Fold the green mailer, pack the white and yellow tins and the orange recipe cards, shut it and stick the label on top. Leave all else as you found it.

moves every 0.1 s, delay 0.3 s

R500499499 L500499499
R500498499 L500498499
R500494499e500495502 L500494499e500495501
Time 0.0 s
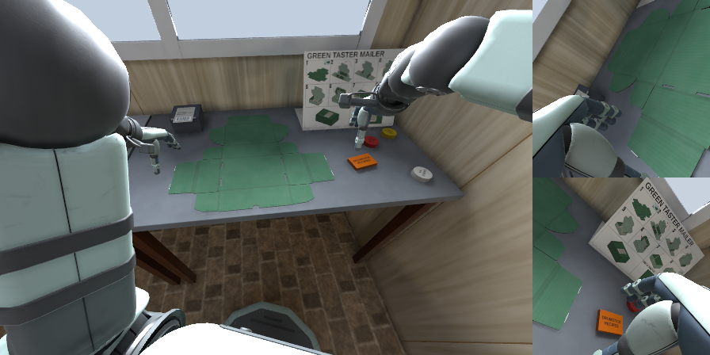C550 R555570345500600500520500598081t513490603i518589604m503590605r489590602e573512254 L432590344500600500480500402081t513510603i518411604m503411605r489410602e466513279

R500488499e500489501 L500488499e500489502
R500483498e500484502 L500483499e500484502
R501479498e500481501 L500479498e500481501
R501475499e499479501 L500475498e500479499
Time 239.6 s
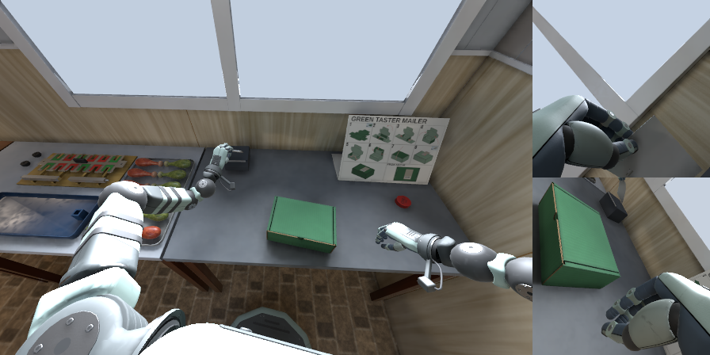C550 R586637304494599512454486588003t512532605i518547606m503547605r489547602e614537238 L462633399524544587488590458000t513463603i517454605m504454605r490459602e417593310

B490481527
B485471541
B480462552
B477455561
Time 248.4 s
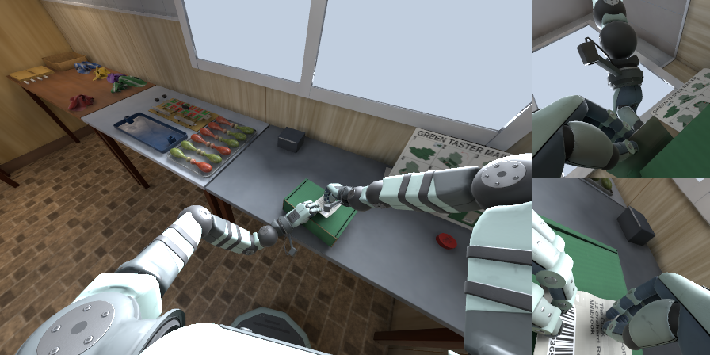C550 R559652351493600507493493600001t512533604i518547606m503547605r489547602e584550285 L547649337581537545467593482000t512464604i518455605m504455605r490460602e453616308

L500496499t500501500i500499500m500499500r500499500
L499495499m500499500
Rm501502501 L498495499t500501500i500499500m500498500r500498500
L497495498i500498500m500498500r500498500
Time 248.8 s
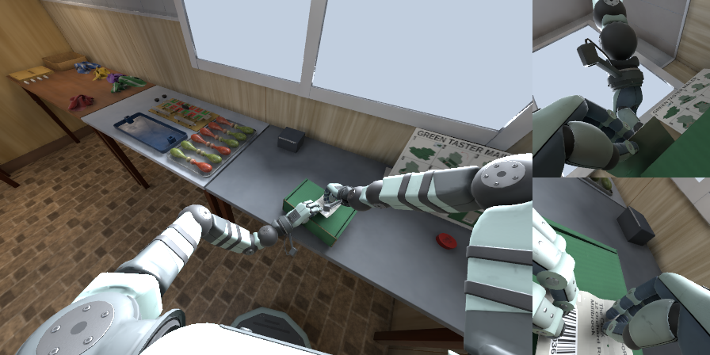C550 R559652351492599507493493599002t512533604i518547606m503546605r489547602e584550285 L547649337581537545467593482000t512465604i518454605m504455605r490460602e452616308

Rt501496500 L495495496t501504499i500495500m500495500r500494500e493500500
Rm500503501 L492495493t501508499i500491500m500492500r500491500e489502499
L488496489t501511498i500489500m500490500r500488500e485503498
R501505498500500499500t498498501 L485496485t502509498i500493500e481505497
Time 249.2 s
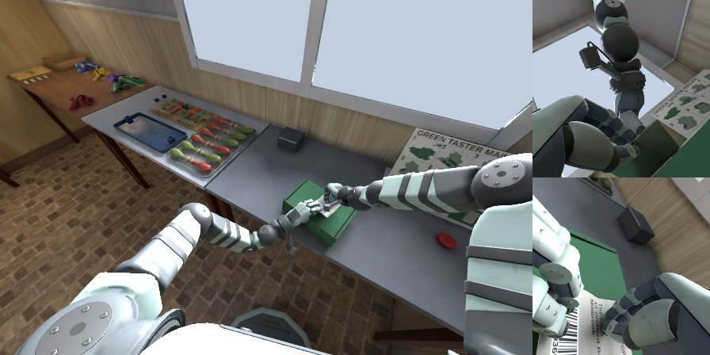C550 R559652351492599507493493599002t513532604i518547606m504546605r489547602e584550285 L546647336581538545467593482005t512470605i518452605m504452605r490458602e451614309

Rt497499500i500499499m499502501 L477496480t502506498r500491501e471506494
Rt497506498i500496498m499499500 L468494475m499498500e463504493
Rt497512496i500494497m500496498 L461489480t503498499r500496500e458497494
Rt499515494i499492497m500496498 L460484489t502498500e456490494
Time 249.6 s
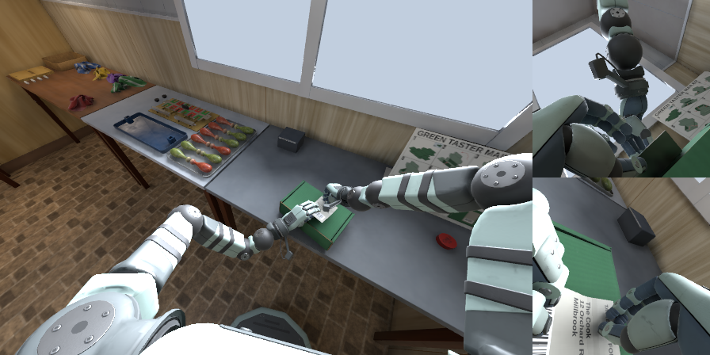C550 R558652351492599507493493599006t517529605i518547606m504548605r489547602e584549285 L542646332581537545467593482028t511484604i518443605m504443605r490447602e446615308

Rt501515494i499492497m500495498 L461481495t501497500e458485494
Rt501514494 L465482496t500497501
Rt502512495 L479489497t500497501
Rt500494503i501503501m500504502 Lt500497501
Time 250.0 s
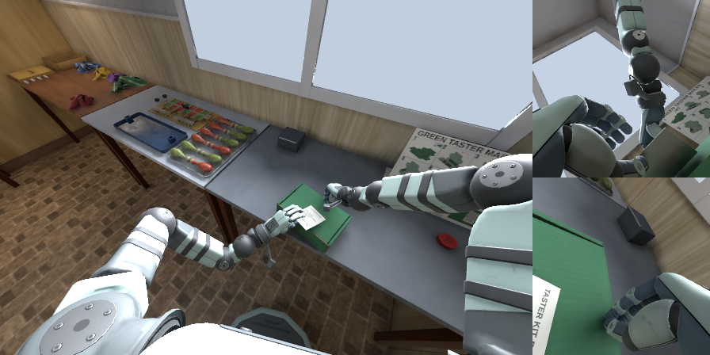C550 R559652351493599507493492599000t513537602i517543604m503544603r489547602e584550285 L524640325581538545467593482028t514483603i518442605m503442605r490442602e424613304

Ri501504501
Rm500504502 Lt499498500
R501504497t500494502i500504501 Lt499499500
Rt500493502m500503502 Lt499499500
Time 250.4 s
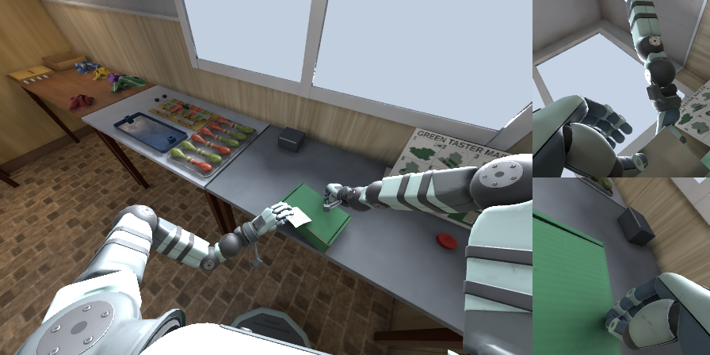C550 R559652352493599507493492599000t513537603i517544605m503544603r489547602e584550286 L518637325581537545467593482025t514480604i518442605m503442605r490442602e419609304

Rt500492502m500504502 Lt499500501
Rt499491502
Rm500505503
Rt499490503
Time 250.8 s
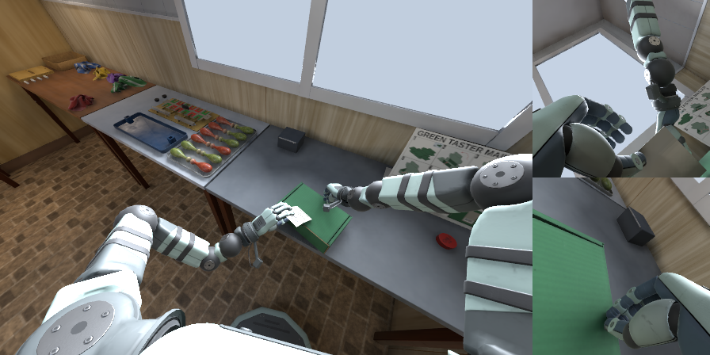C550 R559652351493599507493492599000t513536603i518547605m503545604r489547602e584550285 L519637325581537545467593482023t513478604i518442605m503442605r490442602e419609304

hold
Rt499490503i500500501m500505503
Rt499490502i500498500m500505502 L501501500t499501500
Rt499489502 L502502502
Rm499505502 L503502502
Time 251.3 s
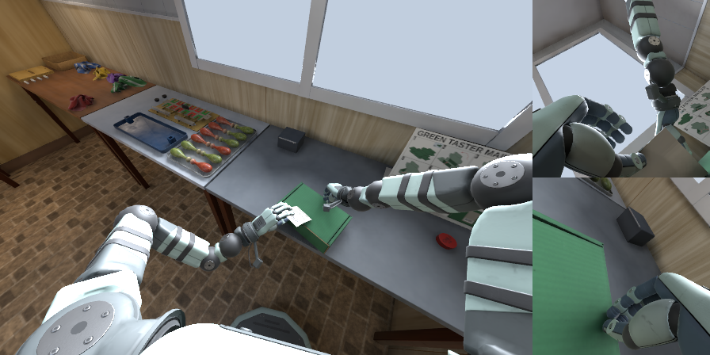C550 R559652352493599507493492599001t513534604i518549606m504546605r489547602e584550285 L519637325581537545467593482024t513479605i518442605m503442605r490442602e419609304

L503503502
L503503502t500500499
L503502501
L502501500t501500499
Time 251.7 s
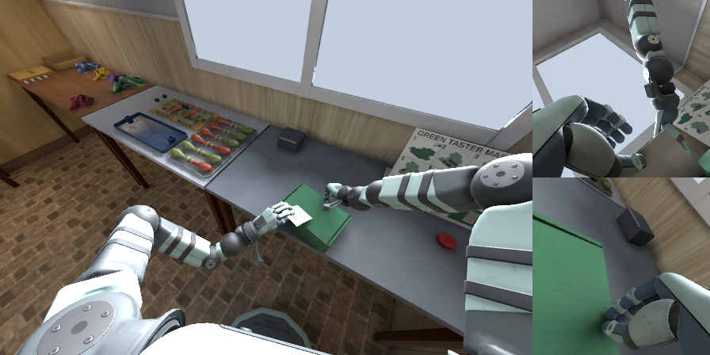C550 R559652352493599507493492599003t513532604i518547606m504547605r489547602e584550285 L519638326581537545467593482024t512479605i518442605m503442605r490442602e420610304

L501500500
Rm500503501
Rm500502501
R500504496499499500500
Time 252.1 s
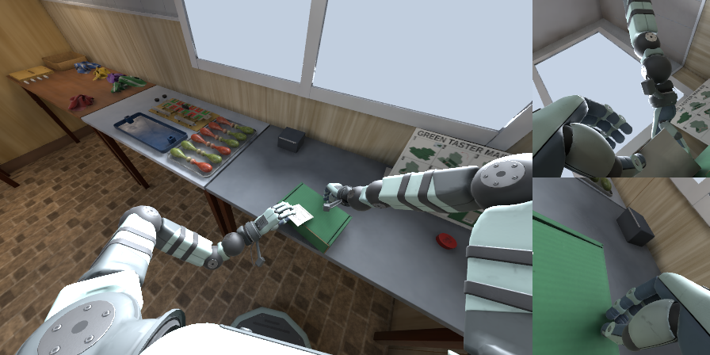C550 R559652352493599507493492599005t512531605i518547606m503548606r489547602e584550285 L520639326581537545467593482024t512479604i518442605m503442605r490442602e421611304

R495495494499495500500
R489486492499490500500t500494501 Lt500500501
R485484493501486500500t500502500m500499500
R483491492500483500500t501506499m500498499
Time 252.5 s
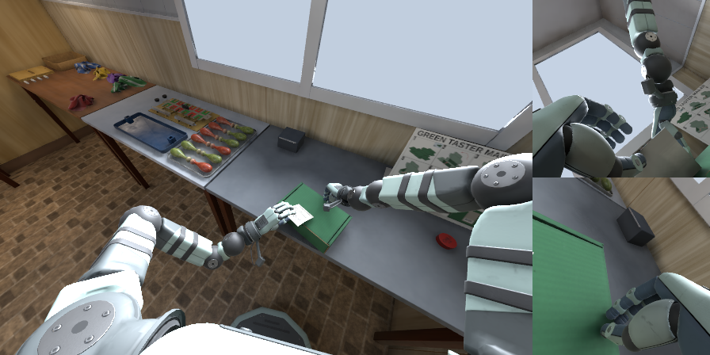C550 R559652351493599507492492599006t512530605i518547606m503549606r489547602e584549285 L520639326581537545467593482025t513479604i518442605m503442605r490442602e421611304

R483497492500482500500t500507499m500497499
R483499494500482501500t500505499m500498499
R482499493500481501500
R482498493500482500500
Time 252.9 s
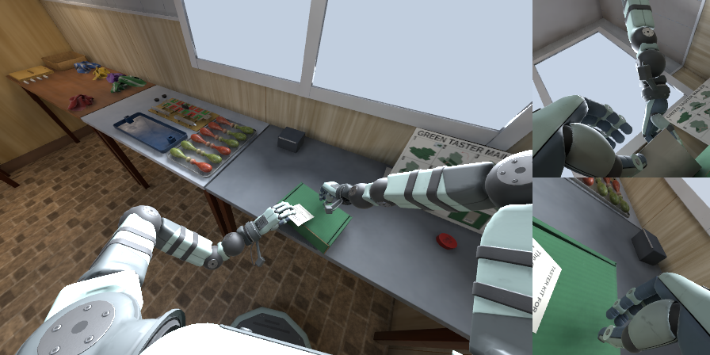C550 R553647348492600505473493596009t512527606i518547606m503549606r489547602e584546283 L520639326581537545467593482025t513480605i518442605m503442605r490442602e421611304

R481500491500484500500e498505504
R480504490500486500500
R484509490500491500500
R488513491
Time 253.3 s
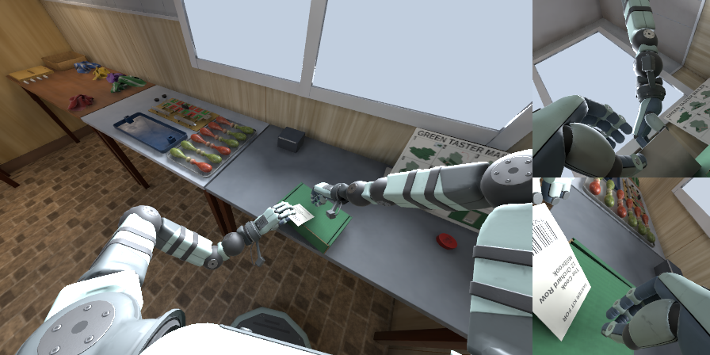C550 R545647345491600502448493585003t512531605i518547606m503547606r489547602e583546284 L520639326581538545467593482025t513479605i518442605m503442605r490442602e420611304

R494513494
R498511497 L501500499
R501507498 L502501500t500500499
L503502502t500499499
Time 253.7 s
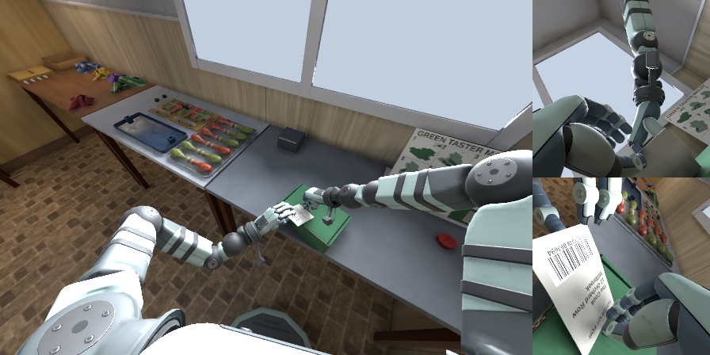C550 R538651341491600501436493577003t512532605i518547606m503547606r489547602e581550286 L520640326581537545467593482025t513479605i518442605m503442605r490442602e421611304

Rt500498500 L503504503
Rt500497501 L503504503
L503502501
Rt500497501
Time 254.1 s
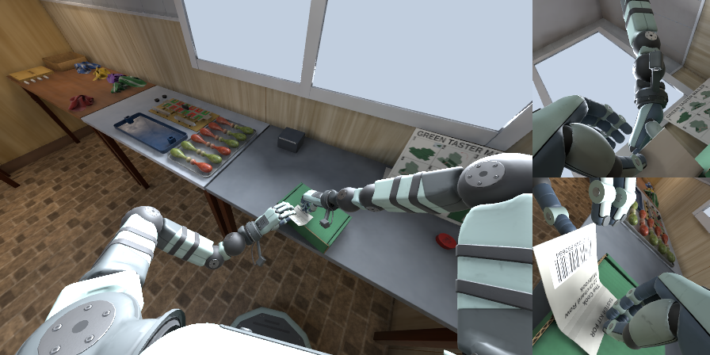C550 R537653342490600502436492577001t513534604i518547606m503547605r489547602e581551287 L521640327581537545467593482025t512480604i518442605m503442605r490442602e422611304

Rt500496501
R501504498m501500500 Lt500499500
R501502498
R503493499t499495501
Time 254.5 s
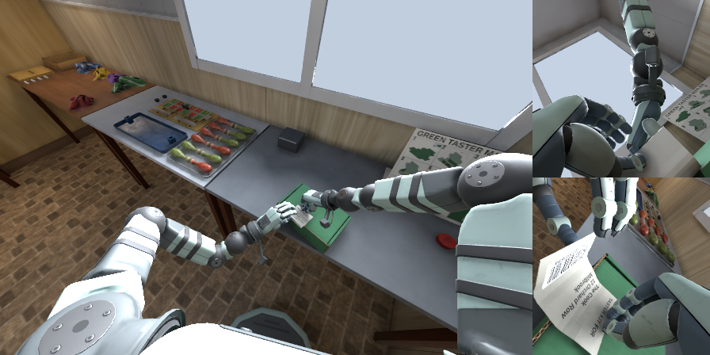C550 R537653342490600502436493577001t513534604i518547606m503547605r489547602e581551287 L522641328581537545467593482024t512479604i518442605m503442605r490442602e423612305

R506483500
R512482501t500499500m499500500 L503498497500499500500
R519487502t500502500 L507498496t500501500
R523492503 L514502498500499500500
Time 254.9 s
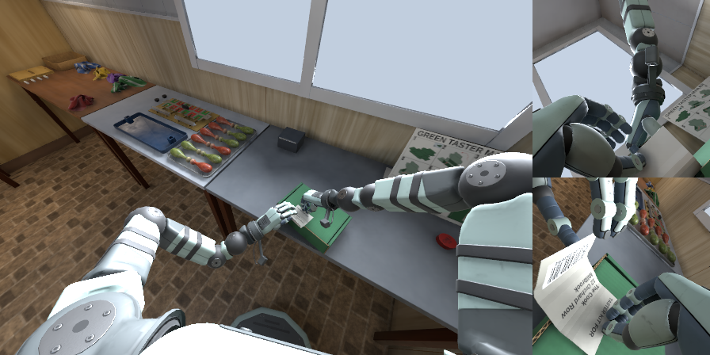C550 R538652341491600501436493577003t513531605i518547606m504547605r489547602e581550286 L522641328581537545467593482024t513479604i518442605m503442605r490442602e423612304

R524494503 L518506501500498500500t501501501
R523496501 L519507502500498500500
R519498500 L518507501500498500500
R507503496 L517506501
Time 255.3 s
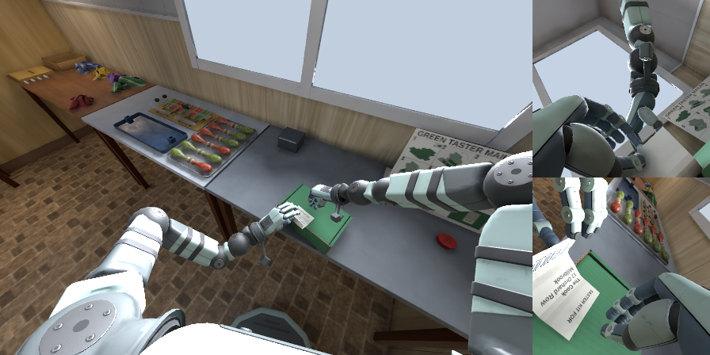C550 R545646343491600501436493577004t513531605i518547606m503547605r489547602e585546283 L525642327581537546468593481024t512479604i518442605m503442605r490442602e426613305

R495508492 L516506502500499500500
R493506494 L515506502500499500500
L514506502500498500500
L509504502t500500499
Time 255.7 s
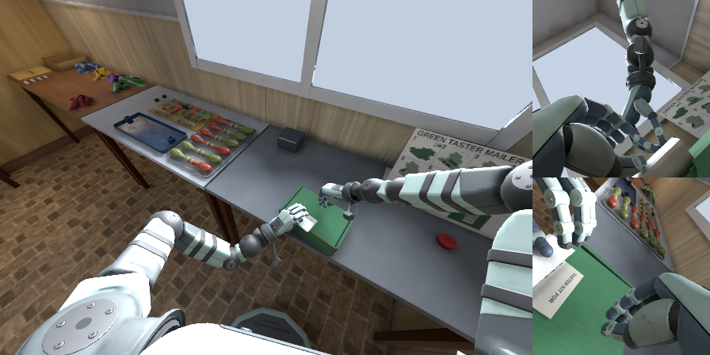C550 R552646342491600501436493577003t513531605i518547606m503547605r489547602e588547282 L534645329579537548468593480025t512480605i518442605m503442605r490442602e435619304

L503501500
hold
hold
hold
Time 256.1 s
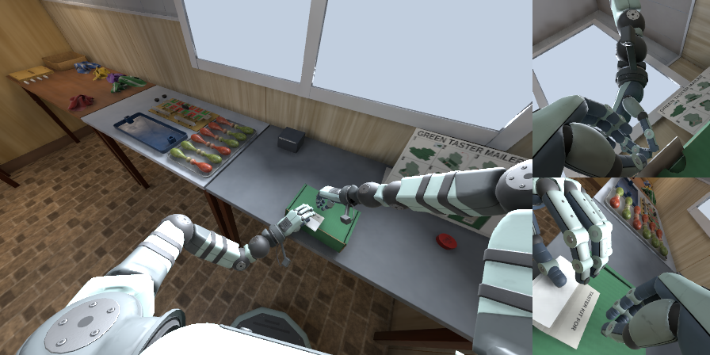C550 R550648341491600501436493577003t513531605i518547606m503547605r489547602e588547282 L538647330578538550468593480025t513479605i518442605m503442605r490442602e439621303

hold
L499499498
hold
hold
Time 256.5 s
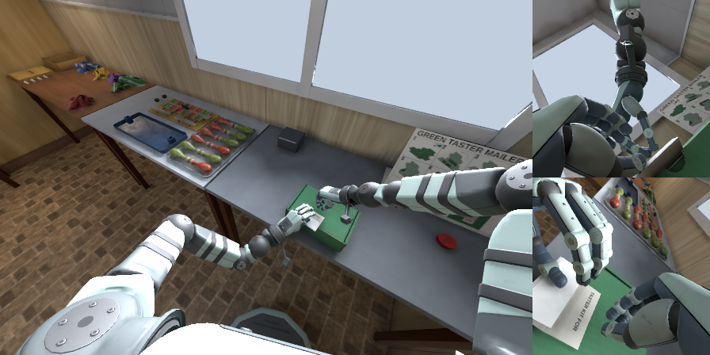C550 R550647341491600501436493577003t513531605i518547606m503547605r489547602e588547282 L539647330578537549468593480024t513479604i518442605m503442605r490442602e439621303

hold
R495504496500496500500
R491509494500492500500 L499499498
R491511494500493500500 L497497496
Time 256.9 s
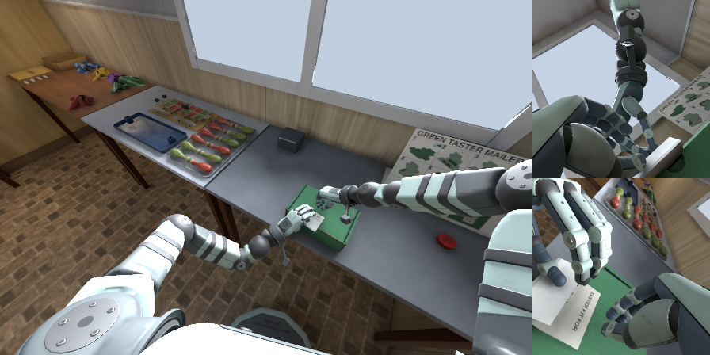C550 R551647341491600501436493577003t513531605i518547606m503547605r489547602e588547282 L539647330578537549468593480024t513479604i518442605m503442605r490442602e439621304

R494509495 L494495493
R497504497 L493494491
L493493489501499500500
L493493488501498500500e492503497
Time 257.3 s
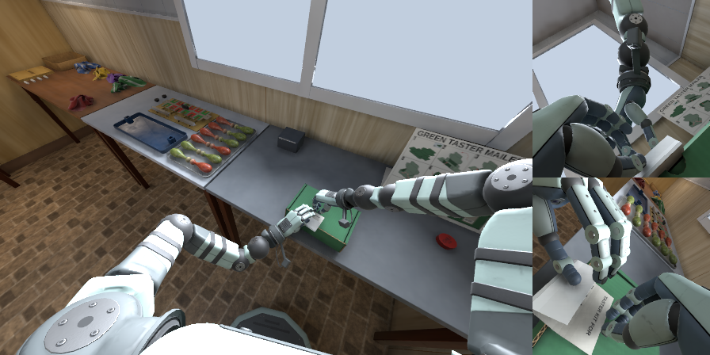C550 R548651339491600500430493571003t513531605i518547606m503547605r489547602e587550283 L538647328578538549468593480024t513479604i518442605m503442605r490442602e438620303

L492494488500497500500e489507493
L492494488500497500500e489508491
L492496487500497500500e491507491
L491498486500497500500e491509489
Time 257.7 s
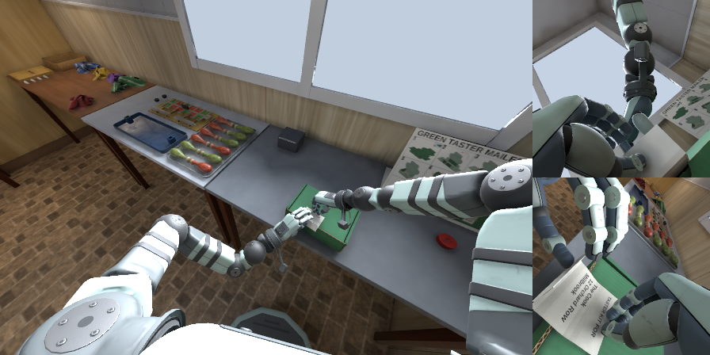C550 R547652339490600500430493571003t513531605i518547606m503547605r489547602e587550284 L535644324577537551469593480024t513479604i518442605m503442605r490442602e435620303

L492499487500497500500e491510488
L495499492e494506492
hold
hold
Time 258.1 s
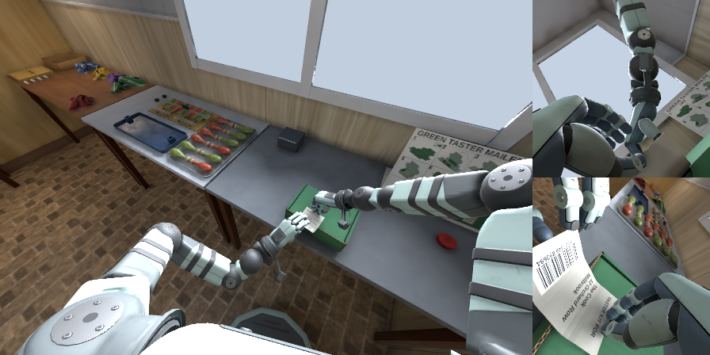C550 R547652339490600500430493571003t513531605i518547606m503547605r489547602e587550284 L531643319575538555469593478024t513479604i518442605m503442605r490442602e431624299

hold
hold
R503496502 L493506491498502503500
R506493506 L487513485495504506500
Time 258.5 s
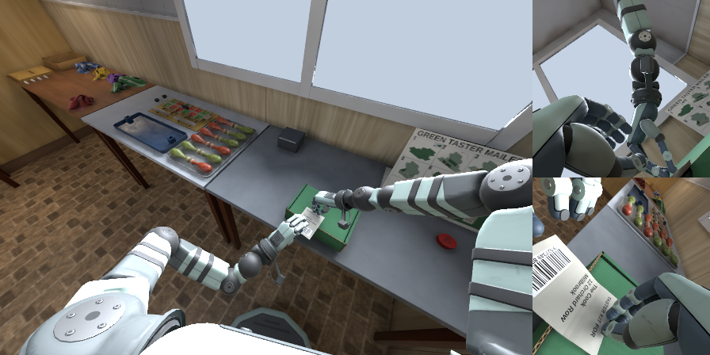C550 R547652339490600500430493571003t513531605i518547606m503547605r489547602e587551284 L530643318574538555470593477024t513479604i518442605m503442605r490442602e429625297

R507495508500501500500 L489518491495504507500
R508498509 L497520499496504506500
R508502509 L504515505
R507504507 L508508508499501502500
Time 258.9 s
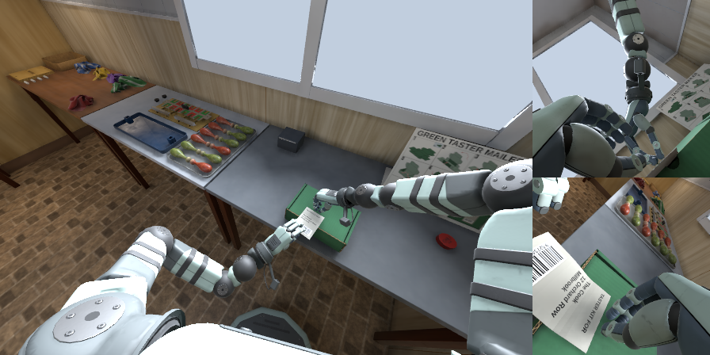C550 R550650342490600500430493571003t513531605i518547606m503547605r489547602e588550284 L527648314574546550462589474025t513479604i518442605m503442605r490442602e425624297

R504506504 L509504510
R502508501 L508503509500500500500
R500505500 L504502505
Rt499501499
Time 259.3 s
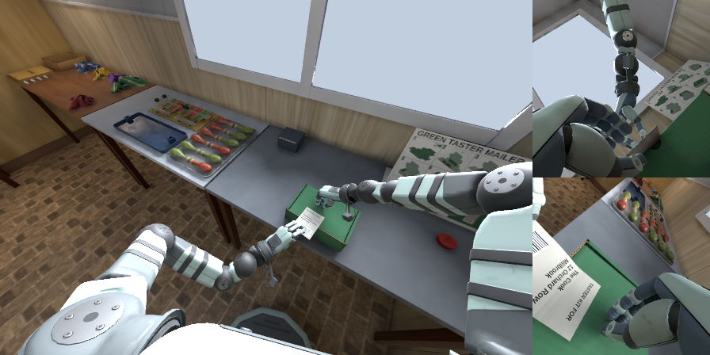C550 R552652345490600500431493572003t513531605i518547606m503547605r489547602e588553284 L529653317573550547458587473025t513479604i518442605m503442605r490442602e426623297

hold
hold
hold
hold
hold
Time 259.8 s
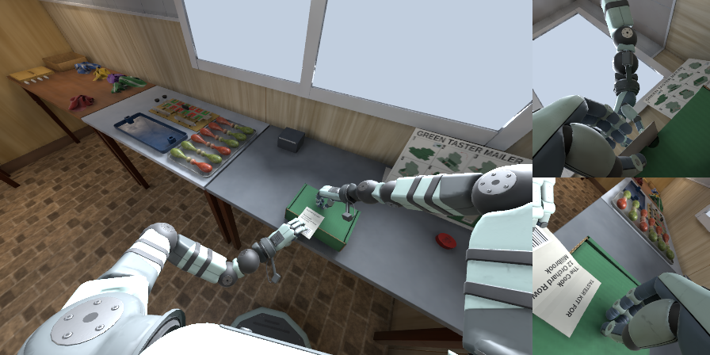C549 R553652346490600500431493572003t513531605i518547606m503546605r489547602e588554286 L531654319573549547458587473025t513479604i518442605m503442605r490442602e428623299

Rm501501501 L500500501
Rt498502500
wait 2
Rt498502499m500502500 L500499500t500498500i499502500m500503500r500503500
L501499501t500497500i499503500m500505500r500504500
Rt498502499 Li500503500r500504500
Rm499501501 Lt500497500i500504500m500505500r500504500
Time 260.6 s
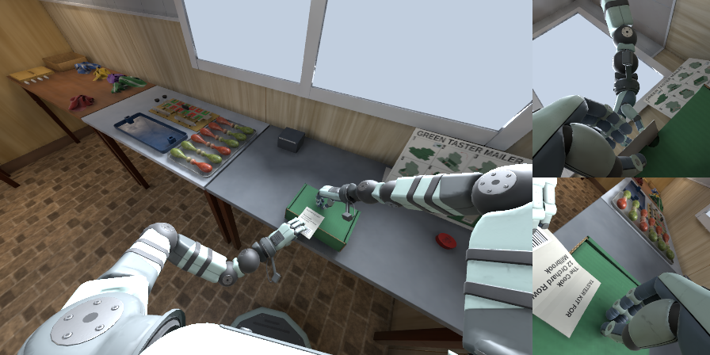C549 R553652346490600500431493572003t513531605i518547606m504546605r489547602e588554286 L531654320573550547458587473024t513479604i518442605m503442605r490442602e428623299

Rt497503499m499501501 Lt500497500m500505500r500504500
Li500504500m500505500r500504500
Lt500497500i500504500m500505500r500504500
Lt500497500m500505500r500504500
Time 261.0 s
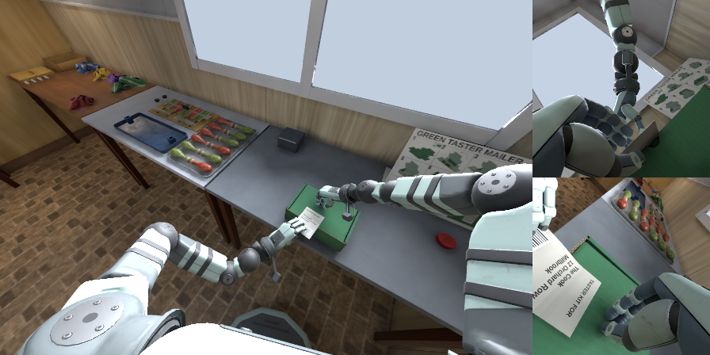C549 R553652346490600500431493572003t513531604i518547606m504547605r489547602e588554286 L531654320573550547458587473016t513476604i518446605m503448605r490447602e429623299

Rt499502500 Lt500497500i500504500m500505500r500504500
L500499500t500497500i500504500m500505500r500504500
L502494501t500497500i500504500r500505500
L504488502t500497500i500504500r500505500
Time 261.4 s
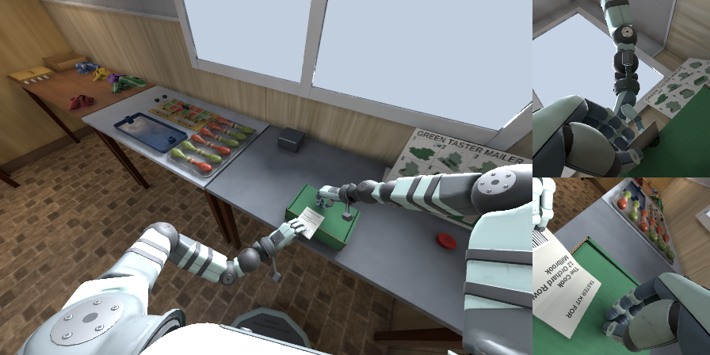C549 R552653346490600500431493572002t512532604i518547606m503546605r489547602e588554286 L531654320573549547459587473008t513473604i518451605m503454605r490451602e429623299

Rt500499500 L506484505t500497500i500504500
Rm500502502 L506481508t500496500i500504500
Rm500503502 L507480509
L508481510t499496500i500501500
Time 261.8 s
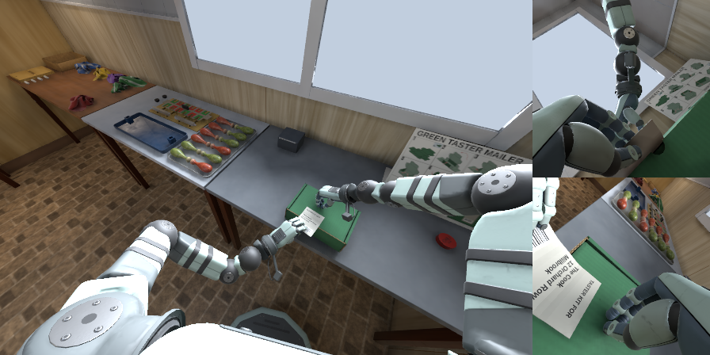C550 R552652346490600501431493572000t512534604i518547606m503547605r489547602e588554285 L533649321573550547458587473000t513469604i518456605m503458605r490457602e429621301

Rt501499501 L509481510t500498499i500502499m500501499r500501500e502492507
L509481510t500493497i499505498m501503498r500504500
Rt501498501m500504502 L507483509t501488495i499508497m501505498
L507483508t501486495i499508497
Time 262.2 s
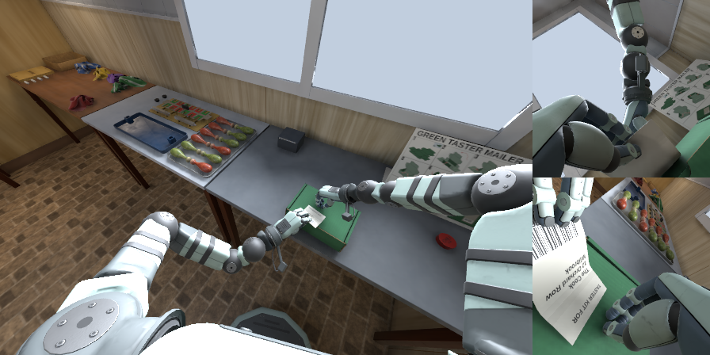C550 R552652346490600501431493572001t512533604i518547606m503546605r489547602e588554285 L536642325573550547458587473000t513468605i518456606m503458606r490458602e430617304

Rm500504502 L506483507
L505482507m500504498
Rt501497501 L505482506
Rm499505502 L504484505
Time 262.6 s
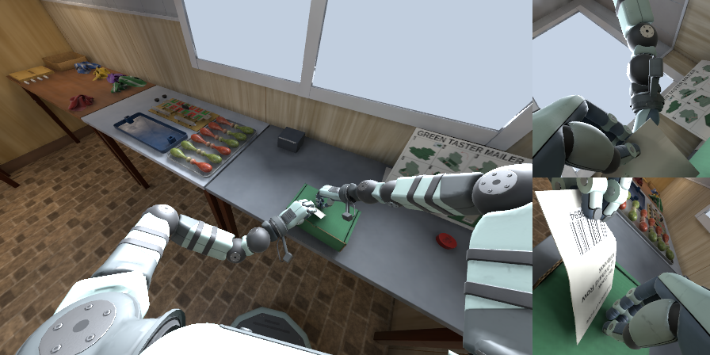C550 R552652346490600501431493572001t512533604i518547606m504546605r489547602e588554285 L539634329573550547458587473000t513467604i518458605m504459605r490462602e431613307

Rt501496501 L502490503
hold
L500499500
hold
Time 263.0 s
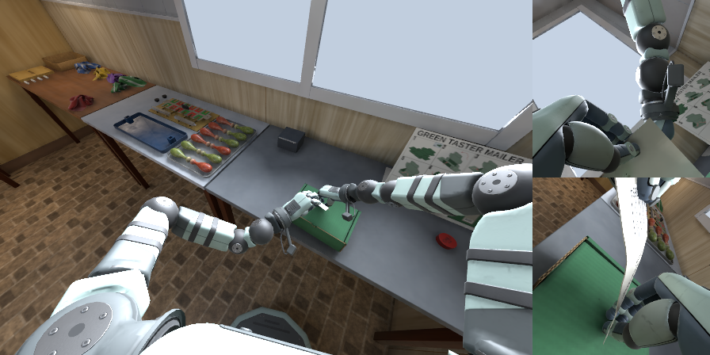C550 R552652346490600501431493572001t512533604i518547606m503547605r489547602e588554285 L541627332573550547458587473000t513466604i518458605m503459605r490462602e431608310

R501503498t501495501
R504497501
R510490503
R523486500t500499500m500502501
R534486494t500502499m501498499 L501499498
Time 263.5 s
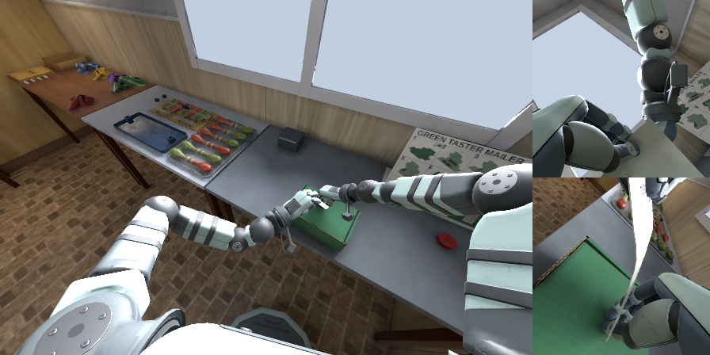C550 R552652346490600501431493572002t513533604i518547606m503547605r489547602e588554285 L541627332573550547458587473000t513466604i518458605m503459605r490462602e431608310

R537488485t499503499m501496498 L509501498502499498500
R535490479500501500500 L517504500503498496500
R531492473500502500500m500498499 L520505502504498495500
R527493471500503500500e520490477 L520505502504497495500
